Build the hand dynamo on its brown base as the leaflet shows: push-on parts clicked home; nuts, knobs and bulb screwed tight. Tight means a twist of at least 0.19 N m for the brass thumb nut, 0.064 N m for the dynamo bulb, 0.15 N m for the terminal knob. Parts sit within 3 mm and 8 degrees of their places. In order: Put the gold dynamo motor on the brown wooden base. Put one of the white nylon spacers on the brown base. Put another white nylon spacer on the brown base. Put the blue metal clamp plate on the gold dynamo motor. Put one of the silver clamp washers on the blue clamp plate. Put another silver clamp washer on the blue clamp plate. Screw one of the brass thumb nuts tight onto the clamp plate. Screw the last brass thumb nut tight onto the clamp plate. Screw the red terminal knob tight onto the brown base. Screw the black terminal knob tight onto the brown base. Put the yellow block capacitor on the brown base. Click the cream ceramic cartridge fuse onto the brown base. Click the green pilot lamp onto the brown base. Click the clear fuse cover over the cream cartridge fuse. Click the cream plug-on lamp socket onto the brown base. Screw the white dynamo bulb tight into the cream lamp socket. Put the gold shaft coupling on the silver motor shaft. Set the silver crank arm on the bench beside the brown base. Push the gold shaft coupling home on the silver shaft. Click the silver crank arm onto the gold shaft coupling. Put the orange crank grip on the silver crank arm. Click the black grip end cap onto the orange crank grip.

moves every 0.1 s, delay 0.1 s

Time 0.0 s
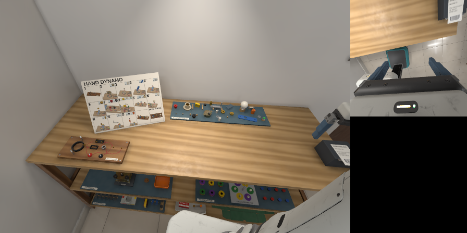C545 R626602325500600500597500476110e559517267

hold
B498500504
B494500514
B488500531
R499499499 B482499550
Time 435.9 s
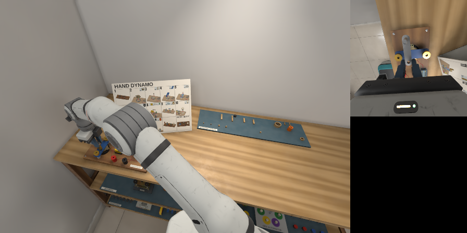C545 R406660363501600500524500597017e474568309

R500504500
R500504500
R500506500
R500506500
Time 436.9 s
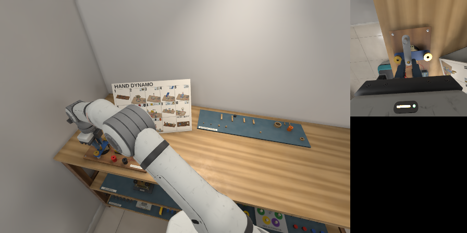C545 R406663363501600500524500597017e473570310

R502515500
hold
R502515500
hold
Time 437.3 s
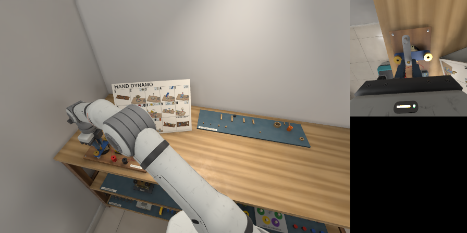C545 R405663364499600501524499597017e472570310

hold
R501511500
R501507500
R501504500
R501501500
R501499500
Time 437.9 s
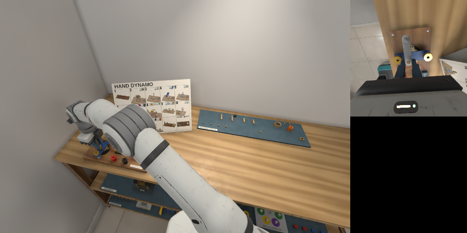C545 R406663363500600500524500597017e473570310

R501497500
hold
hold
R500497500500500500519
hold
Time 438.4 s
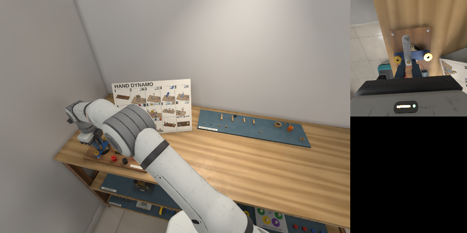C545 R406663363501600500524500597017e473570309

hold
hold
hold
hold
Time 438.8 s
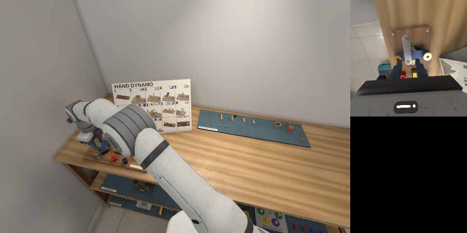C545 R406662363501600500524500597036e473570310

R501496500
R501486500
R510477501500501500500
R525471504500504500500
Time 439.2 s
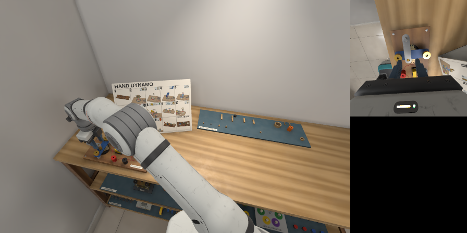C545 R406659363501600500524500597036e474569309

R542474506501507500500
R552481508501510500500
R557490508500510500500
R559495509500510500500
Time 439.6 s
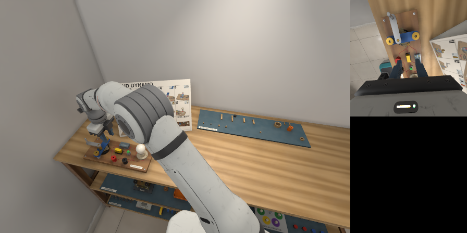C545 R423650366501600501535499594036e483555308

R560497509500510500500
R560499509501511499500
R559500509501511499500
R559501509500511499500
